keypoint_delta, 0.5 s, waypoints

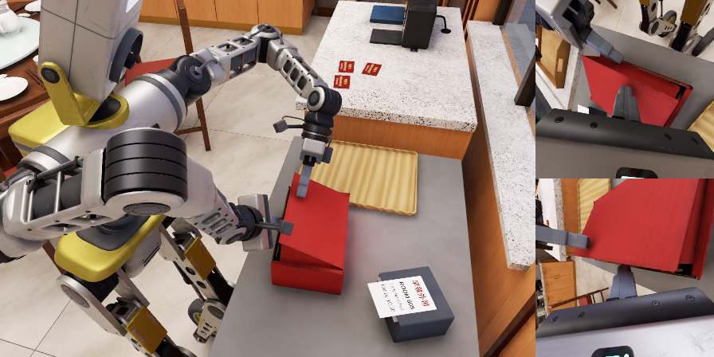R -8 684 582, 42 69 59, 9 61 -78, 0. L 53 647 640, -26 77 -58, 7 61 79, 0. Base. Camera 1600, -3 69 73, 100 4 0

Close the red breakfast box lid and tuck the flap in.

R476487469505482513502491510 L489536503501500500501500500 B500500500
